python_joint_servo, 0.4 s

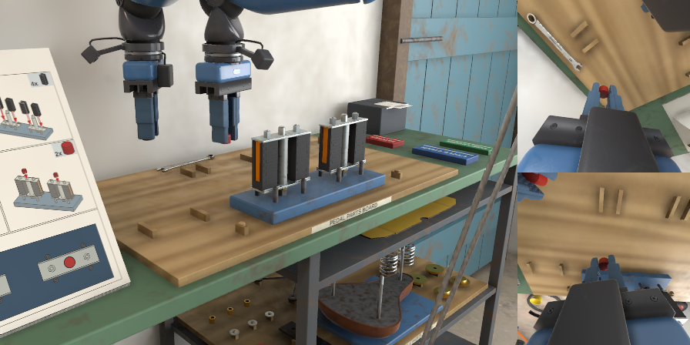R joints -32 36 46 0 -82 17, 547 81 107, 0 0 -100, 27 -96 0, 18. L joints -5 46 28 0 -74 -130, 658 165 107, 0 0 -100, -71 71 0, 18. Torso joints 797. Base. Camera -136 627 311, 70 -64 -30, -67 -74 1
right.servo_j([-0.566, 0.632, 0.804, 0.001, -1.438, 0.296])
right.gripper.move(0.018)
left.servo_j([-0.088, 0.797, 0.495, -0.001, -1.293, -2.266])
left.gripper.move(0.018)
torso.move(0.797)
base.move(0.000, 0.000, 0.000)

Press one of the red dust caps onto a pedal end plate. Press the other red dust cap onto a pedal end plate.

right.servo_j([-0.561, 0.562, 1.045, 0.001, -1.610, 0.274])
right.gripper.move(0.011)
left.servo_j([-0.088, 0.792, 0.507, -0.002, -1.301, -2.265])
left.gripper.move(0.008)
